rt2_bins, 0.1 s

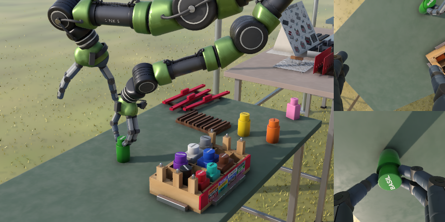R 703 -108 859, 10 16 -98, -84 54 0, 29, tips 0 -24 146, 12 23 147, -12 22 147. L 737 89 1091, 17 -2 -99, -92 -36 -15, 126, tips 0 75 145, 12 -74 147, -12 -74 147. Base. Camera 310 1200 1529, 17 -91 -39, -98 -18 -1

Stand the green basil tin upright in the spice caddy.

0 128 128 129 128 128 128 231 128 131 126 128 125 127 128 126 127 128 128 128 128 128 128 0 128 128 128 128 128 128 128 128 128 128 128 128
